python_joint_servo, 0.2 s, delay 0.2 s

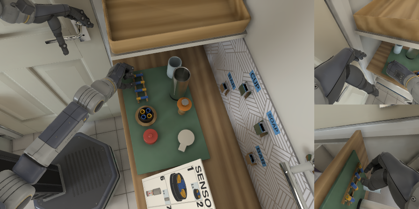R joints -74 15 40 73 -3 -28 -62, 479 130 53, 68 -7 -73, 17 98 6, 7, tips 15 31 124, 15 62 126, 6 44 75, -10 40 66, -22 39 60. L joints 11 -18 1 143 2 -82 37, 354 227 241, 27 -34 -90, -77 -63 1, 96, tips 15 12 123, 21 -106 124, 4 -106 125, -13 -107 122, -28 -104 102. Torso joints 740. Base. Camera 410 -261 786, 15 34 -93, 93 -36 2
right.servo_j([-1.294, 0.261, 0.692, 1.272, -0.057, -0.486, -1.079])
right.gripper.move(0.007)
right.move_thumb(0.015, 0.031, 0.124)
right.move_index(0.015, 0.062, 0.126)
right.move_middle(0.006, 0.044, 0.075)
right.move_ring(-0.010, 0.040, 0.066)
right.move_little(-0.022, 0.039, 0.060)
left.servo_j([0.190, -0.306, 0.013, 2.501, 0.035, -1.431, 0.651])
left.gripper.move(0.096)
left.move_thumb(0.015, 0.012, 0.123)
left.move_index(0.021, -0.106, 0.124)
left.move_middle(0.004, -0.106, 0.125)
left.move_ring(-0.013, -0.107, 0.122)
left.move_little(-0.028, -0.104, 0.102)
torso.move(0.740)
base.move(0.000, 0.000, 0.000)

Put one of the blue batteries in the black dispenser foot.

right.servo_j([-1.279, 0.267, 0.678, 1.266, -0.034, -0.495, -1.116])
right.move_index(0.015, 0.063, 0.126)
right.move_little(-0.021, 0.038, 0.059)
left.servo_j([0.190, -0.306, 0.014, 2.502, 0.036, -1.431, 0.651])
